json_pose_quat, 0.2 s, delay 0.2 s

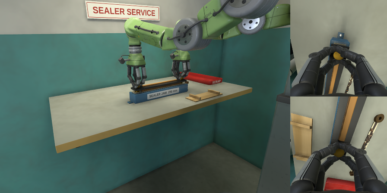R 466 -10 85, 0 0 -100, 96 27 0, 0, tips 20 -2 145, 18 4 145, -18 7 145, -18 -4 145. L 463 269 86, 0 0 -100, 99 17 0, 0, tips 20 -2 142, 18 -11 147, -18 -2 144, -18 8 146. Base. Camera -249 625 288, 83 -46 -32, -50 -87 -4
{"right": {"position": [0.466, -0.010, 0.085], "rotation": [0.001, -0.603, -0.798, 0.002], "gripper": 0.000, "thumb": [0.020, -0.002, 0.145], "index": [0.018, 0.004, 0.145], "middle": [-0.018, 0.007, 0.145], "ring": [-0.018, -0.004, 0.145]}, "left": {"position": [0.463, 0.269, 0.086], "rotation": [0.002, -0.646, -0.764, 0.001], "gripper": 0.000, "thumb": [0.020, -0.002, 0.142], "index": [0.018, -0.011, 0.147], "middle": [-0.018, -0.002, 0.144], "ring": [-0.018, 0.008, 0.146]}, "base": [0.000, 0.000, 0.000]}

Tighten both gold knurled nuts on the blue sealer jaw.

{"right": {"position": [0.467, -0.010, 0.088], "rotation": [0.001, -0.801, -0.599, 0.001], "thumb": [0.018, 0.007, 0.140], "index": [0.018, -0.009, 0.137], "middle": [-0.018, -0.009, 0.137], "ring": [-0.018, 0.009, 0.138]}, "left": {"position": [0.464, 0.270, 0.088], "rotation": [-0.001, -0.831, -0.556, 0.000], "thumb": [0.018, -0.006, 0.140], "index": [0.018, 0.010, 0.137], "middle": [-0.018, 0.010, 0.137], "ring": [-0.018, -0.009, 0.138]}}
